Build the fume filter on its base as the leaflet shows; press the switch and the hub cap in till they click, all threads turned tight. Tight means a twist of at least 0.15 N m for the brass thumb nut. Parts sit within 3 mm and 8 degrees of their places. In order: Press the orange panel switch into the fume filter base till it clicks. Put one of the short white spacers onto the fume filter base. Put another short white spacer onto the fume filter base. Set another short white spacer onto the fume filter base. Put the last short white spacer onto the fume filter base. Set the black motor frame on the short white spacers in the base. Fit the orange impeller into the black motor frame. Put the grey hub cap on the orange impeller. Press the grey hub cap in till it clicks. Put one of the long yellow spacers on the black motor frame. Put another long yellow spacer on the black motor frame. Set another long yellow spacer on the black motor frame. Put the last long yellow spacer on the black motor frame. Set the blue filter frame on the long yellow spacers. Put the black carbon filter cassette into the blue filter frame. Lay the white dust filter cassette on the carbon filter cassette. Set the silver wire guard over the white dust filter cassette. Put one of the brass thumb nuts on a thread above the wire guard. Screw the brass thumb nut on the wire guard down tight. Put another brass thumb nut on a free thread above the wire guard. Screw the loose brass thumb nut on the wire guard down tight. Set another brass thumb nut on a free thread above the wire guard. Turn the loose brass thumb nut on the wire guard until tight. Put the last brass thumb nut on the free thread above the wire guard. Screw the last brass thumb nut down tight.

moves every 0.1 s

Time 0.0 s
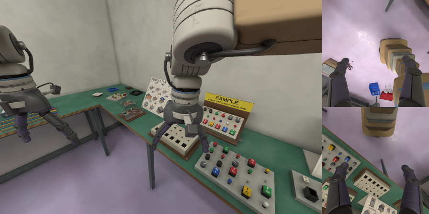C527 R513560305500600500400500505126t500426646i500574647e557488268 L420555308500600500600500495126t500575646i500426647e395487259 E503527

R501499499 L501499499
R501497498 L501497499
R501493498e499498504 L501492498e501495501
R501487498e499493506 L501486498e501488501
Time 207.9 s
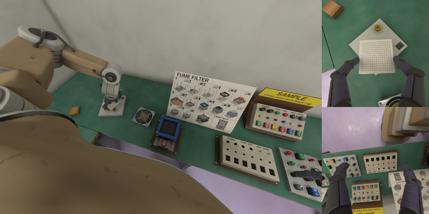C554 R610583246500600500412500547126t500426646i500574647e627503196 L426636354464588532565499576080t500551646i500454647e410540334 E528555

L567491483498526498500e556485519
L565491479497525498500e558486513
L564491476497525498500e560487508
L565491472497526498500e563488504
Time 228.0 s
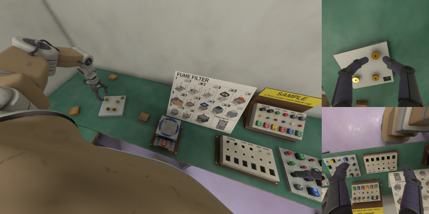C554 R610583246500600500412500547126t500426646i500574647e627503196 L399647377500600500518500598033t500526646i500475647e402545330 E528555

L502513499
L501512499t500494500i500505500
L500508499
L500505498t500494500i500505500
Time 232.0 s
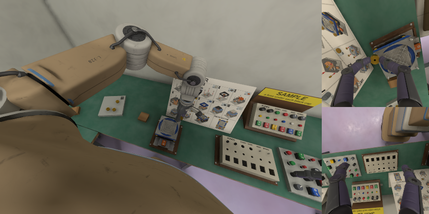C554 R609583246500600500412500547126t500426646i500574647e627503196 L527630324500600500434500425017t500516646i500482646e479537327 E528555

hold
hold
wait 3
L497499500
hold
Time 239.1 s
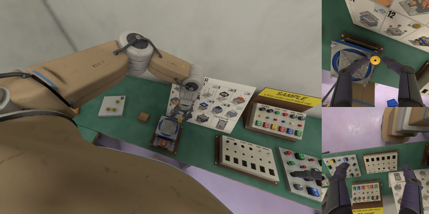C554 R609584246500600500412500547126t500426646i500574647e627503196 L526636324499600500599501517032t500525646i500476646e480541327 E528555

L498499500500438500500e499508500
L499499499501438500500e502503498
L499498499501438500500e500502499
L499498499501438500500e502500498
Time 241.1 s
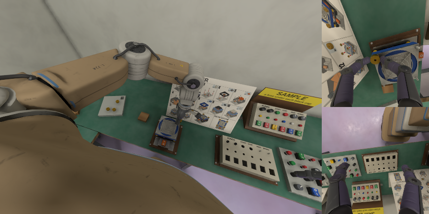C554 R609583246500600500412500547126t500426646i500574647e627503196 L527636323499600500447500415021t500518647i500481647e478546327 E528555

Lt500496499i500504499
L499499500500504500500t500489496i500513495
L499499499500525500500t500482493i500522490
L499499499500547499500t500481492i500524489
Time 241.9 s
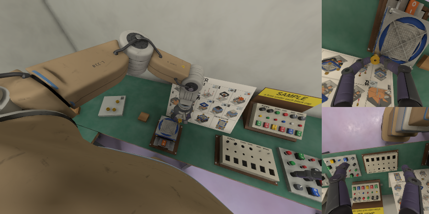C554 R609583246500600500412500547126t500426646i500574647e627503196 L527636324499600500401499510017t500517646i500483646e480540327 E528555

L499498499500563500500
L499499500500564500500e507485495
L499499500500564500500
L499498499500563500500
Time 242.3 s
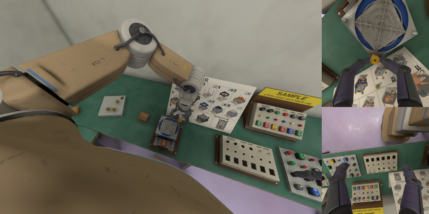C554 R609583246500600500412500547126t500426646i500574647e627503196 L527636324500600500446499584017t500516646i500483646e482534325 E528555

L498498499499562500500e503496499
L498499500499564500500
L498499500500564500500e502500500
L498498499501563500500e501502499
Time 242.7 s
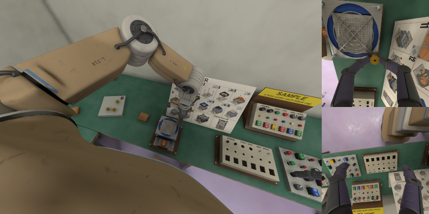C554 R609583246500600500412500547126t500426646i500574647e626503196 L527636324500600500532500595017t500516646i500482646e483532325 E528555

L498499499500563500500e501504501
L498499499500563500500e502500500
L498499499500563500500e502500498
L498499499500564500500e502501500
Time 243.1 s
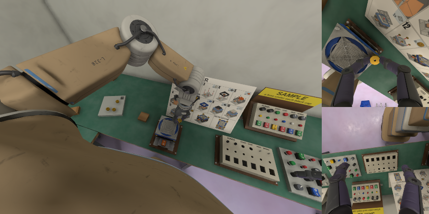C554 R609583245500600500412500547126t500426646i500574647e626503196 L527636323500600500594500534017t500516646i500483646e483532325 E528555

L498498499500563500500e501501500
L498499500500563500500e500504500
L498499500500563500500
L498499500500563500500e502500499
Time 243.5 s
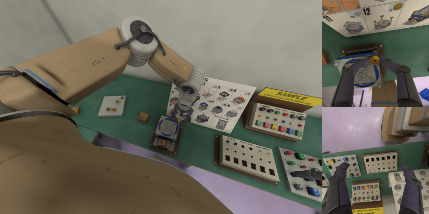C554 R609583246500600500412500547126t500426646i500574647e627503196 L527636323500600500591500458017t500516646i500483646e483533325 E528555

L498499500500564500500e501502500
L498499500500562500500t500487495i500519492e501501500
L499499500500563500500t500496499i500507498
L499499500500560500500t500501500i500499500
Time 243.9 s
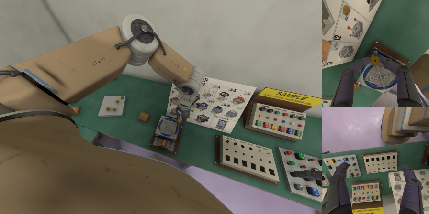C554 R609583246500600500412500547126t500426646i500574647e627503196 L527637323500600500525500403018t500517646i500482646e483532324 E528555

L499499500500540500500t500503500i500497500
Lt500504500i500495500
Lt500506499i500494500
Li500496500
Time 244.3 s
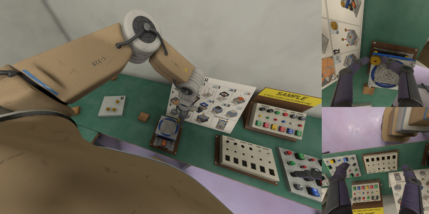C554 R609583246500600500412500547126t500426646i500574647e626503196 L527637323500600500489500401028t500522646i500478646e485530323 E528555

L498498499500496500500t500503500
L498498499500475500500
L499498499500452500500
L498499500500439500500
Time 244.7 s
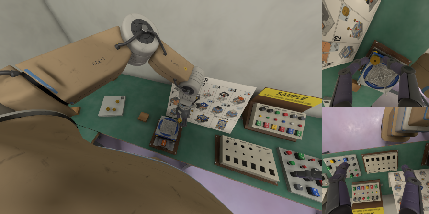C554 R609583246500600500412500547126t500426646i500574647e627503196 L527636323499600500533500406033t500525646i500476646e484532324 E528555

L498499500500438499500
L498499500501437499500
L498498499500436500500
L499498499500436500500
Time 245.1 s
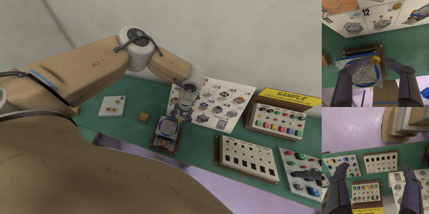C554 R609583246500600500412500547126t500426646i500574647e627503196 L527636323500600500594500466033t500525646i500476646e480538326 E528555

L499499499500436500500
L499499499500436500500
L498499499500437500500e499509500
L498499499501437500500e503502498
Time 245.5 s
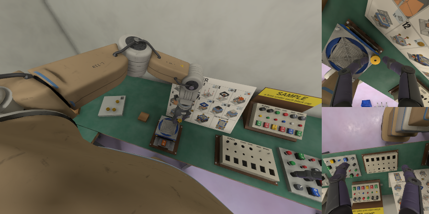C554 R609583246500600500412500547126t500426646i500574647e627503196 L527636323500600500585500553033t500525646i500476646e479543327 E528555

L499498500501436500500e503500498
L499498500500437500500e503501498
L498499499500438500500e501502499
L498499499500438500500e502500499
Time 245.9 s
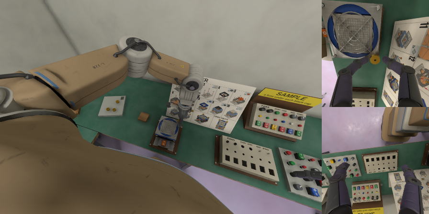C554 R609584246500600500412500547126t500426646i500574647e627503196 L527636323500600500511500599033t500525646i500476646e479543327 E528555

L498499499500437500500e501501499
L499498499500437500500e503499498
L498499500500437500500e502498499
L498499500501437500500e501500499
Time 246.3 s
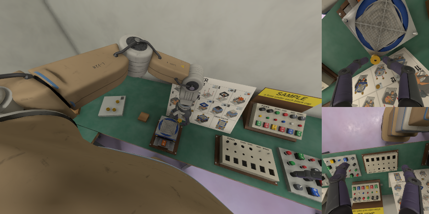C554 R609584246500600500412500547126t500426646i500574647e627503196 L527636324499600500430500571033t500525646i500476646e479543327 E528555

L499499499501437500500e502501498
L499498499500436499500e500500500
L499498500500437499500e500500500
L498499500500438500500e501501499
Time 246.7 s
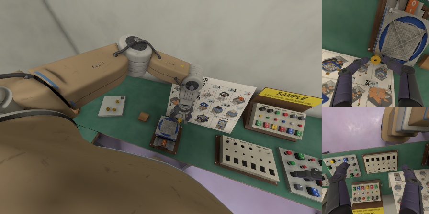C554 R609583246500600500412500547126t500426646i500574647e627503196 L527636324500600500401500490033t500525646i500476646e479543327 E528555

L498499499500436500500t500495500i500504500e501501499
L498499499500436500500
L499499499501441500500t500495500i500504500
L498499499500461500500t500495500i500504500
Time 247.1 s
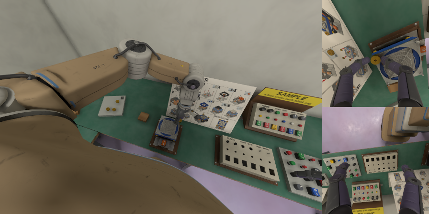C554 R609583246500600500412500547126t500426646i500574647e627503196 L527636323499600500442500418024t500520646i500480646e479545327 E528555

Lt500495500i500504500
Lt500501500i500504500
L499499500501500500500t500496498i500505498
Lt500489495i500514494
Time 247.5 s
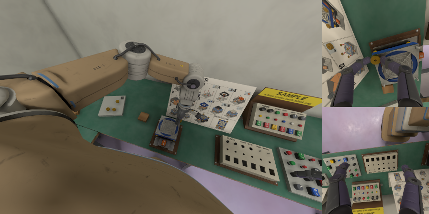C554 R609583246500600500412500547126t500426646i500574647e627503196 L527636323499600500447500415020t500519646i500482646e478546327 E528555

Lt500482493i500522490
L498498499500504499500t500481492i500523490
L499498500500525499500e503491500
L499498500500548500500t500483493
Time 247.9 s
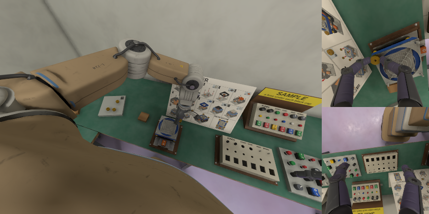C554 R609583246500600500412500547126t500426646i500574647e627503196 L527637323500600500429500429017t500517646i500483646e478545327 E528555

L499498500500560500500
L499498500499563500500
L499498500500565500500e508484497
L499498500500563500500
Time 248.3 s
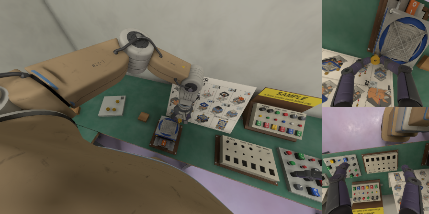C554 R609583246500600500412500547126t500426646i500574647e627503196 L527637323500600500401500511017t500517646i500483646e480540327 E528555

L499498499500564500500
L499498499500563500500
L499498500500563500500
L498498500500564500500
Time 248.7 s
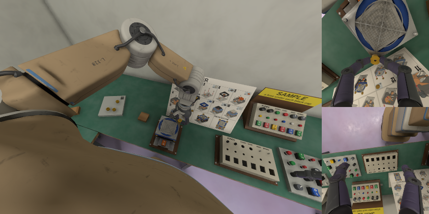C554 R609583246500600500412500547126t500426646i500574647e627503196 L527637323500600500446500584017t500517646i500483646e482534325 E528555

L498498499500563500500e503496499
L499498499500563500500e501502500
L498499499500563500500e500503500
L498498499500564500500e501501500
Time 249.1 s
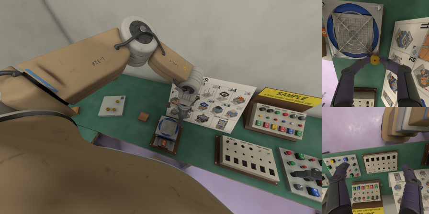C554 R609583246500600500412500547126t500426646i500574647e626503196 L527637323500600500532500595017t500517646i500483646e483533325 E528555

L498498499500563500500e502499499
L498499499500564500500e502499498
L498498500500564500500e501501500
L498498500500564500500e500504501
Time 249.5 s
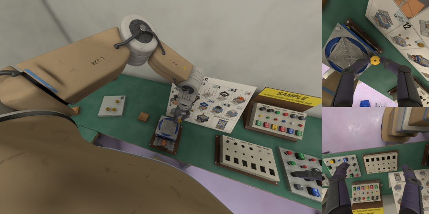C554 R609583245500600500412500547126t500426646i500574647e626503196 L527636323500600500589500545017t500517646i500483646e483532325 E528555

L498499500500564500500e502501500
L498499499500564500500e503499499
L498498499500564500500e502499499
L498498500500562500500e501501499
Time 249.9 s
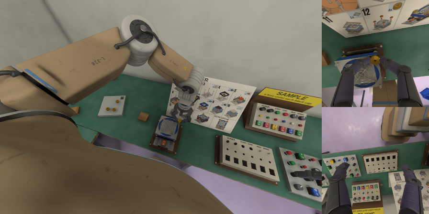C554 R609583246500600500412500547126t500426646i500574647e626503196 L527636323500600500590500457017t500517646i500483646e483532325 E528555

L498499500500562500500e501503500
L499499500500564500500t500487495i500518493
L499498500500563500500t500496498i500506498
L499498500500560500500t500501500i500499500
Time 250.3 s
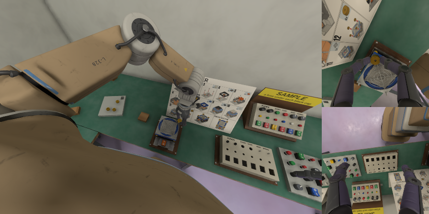C554 R609584246500600500412500547126t500426646i500574647e627503196 L527637324499600500512500401019t500518646i500482646e484531324 E528555

L499499500500539500500t500503500i500497500
L498499499500515500500t500504500i500495500
hold
Lt500503500
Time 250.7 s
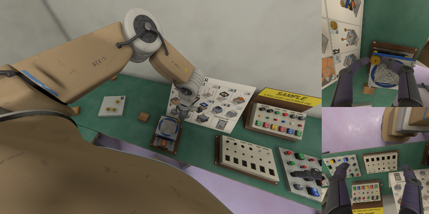C554 R609584246500600500412500547126t500426646i500574647e626503196 L527637323499600500489500401027t500522646i500478646e485529322 E528555

L499498500500495500500t500502500
L499498500500475500500i500499500
L499499499500452499500t500501500
L498499499500439499500
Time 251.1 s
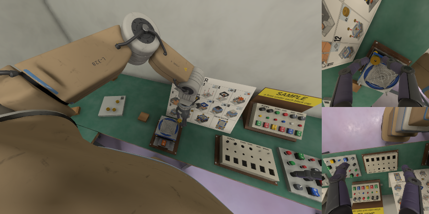C554 R609584246500600500412500547126t500426646i500574647e626503196 L527637323500600500534500406030t500524646i500477646e484531324 E528555

L498499499500438500500
L498498500500438500500
L498498499500437500500
L498498499501437500500
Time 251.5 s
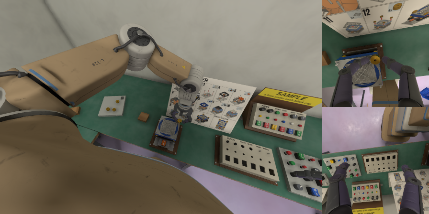C554 R609584246500600500412500547126t500426646i500574647e627503196 L527636323500600500590500457031t500524646i500477646e481537326 E528555

L499499499501437500500
L499499500500436500500
L498499500500436500500
L498499500500437500500e499507500
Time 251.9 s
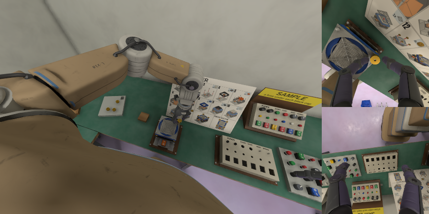C554 R609584246500600500412500547126t500426646i500574647e627503196 L527636324500600500590500543031t500524646i500477646e479543327 E528555

L498499499501437500500e501501499
L499498499501438500500e503498498
L499498499500437500500e503500498
L499499499500437500500e501500498
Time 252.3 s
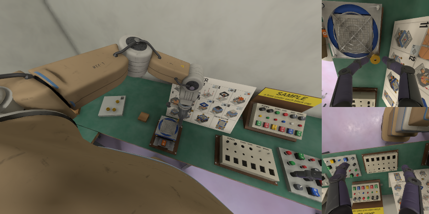C554 R609583246500600500412500547126t500426646i500574647e627503196 L527636324500600500523500597031t500524646i500477646e479543327 E528555

L498499499500436500500e502499499
L498499500500438500500e502499499
L499498500500437500500e500501499
L499499499500437500500e502500498
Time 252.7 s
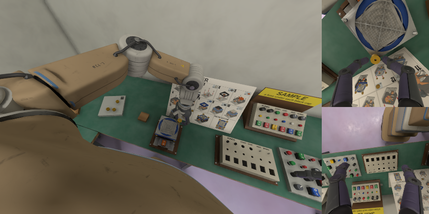C554 R609583246500600500412500547126t500426646i500574647e626503196 L527636324499600500438500578031t500524646i500477646e479543327 E528555

L498499499501437500500e500500499
L498498499501436500500e501500499
L498499499500436500500e502501499
L499498500500437499500e500499500
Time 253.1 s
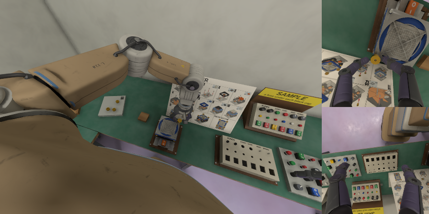C554 R609583246500600500412500547126t500426646i500574647e627503196 L527636323499600500400499499031t500524646i500477646e479543327 E528555

L499499500501438499500t500495500i500504500
L498499500501438500500e499508499
L498499499500441500500t500495500
L498499499500461500500t500495500i500504500
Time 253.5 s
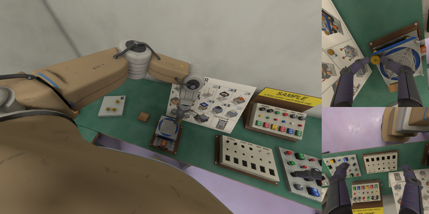C554 R609583246500600500412500547126t500426646i500574647e627503196 L527636324499600500436500423023t500520646i500480646e478545327 E528555

Lt500501500
Lt500499499i500500501
L499499500500500499500t500492497i500509497
Lt500485495i500518493
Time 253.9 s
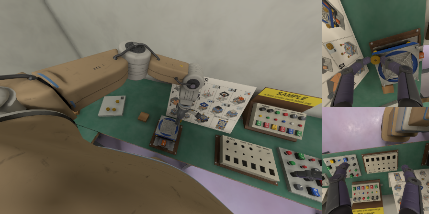C554 R609583246500600500412500547126t500426646i500574647e627503196 L527636324500600500447500415020t500519646i500482646e478546327 E528555

L499498499500500500500t500482493i500524489
L499498499
Lt500482493i500524489
hold
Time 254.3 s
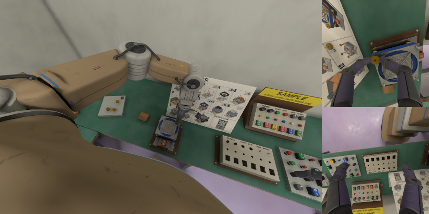C554 R609583246500600500412500547126t500426646i500574647e627503196 L527636323499600500447500415018t500517646i500483646e478546327 E528555

hold
L499498500500525500500
L499498500500550500500
L499498500500561500500e505486498
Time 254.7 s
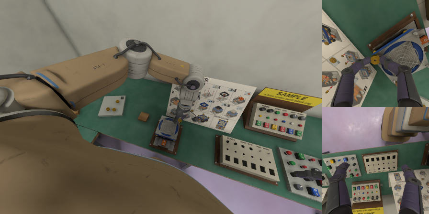C554 R609583246500600500412500547126t500426646i500574647e627503196 L527636323499600500416499446017t500517646i500483646e479545327 E528555

L499498500500562500500
L499499500499563500500
L499499500499563500500e505486497
L499498500500563499500
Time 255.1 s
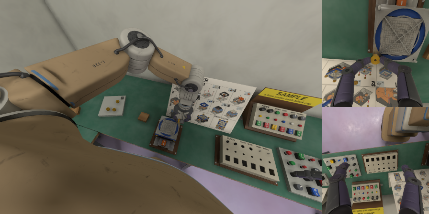C554 R609583246500600500412500547126t500426646i500574647e627503196 L527636324499600500405499532017t500517646i500483646e481539326 E528555

L499498500500564500500
L499498499500564500500
L499498499500563500500
L498498499500563500500e504494498
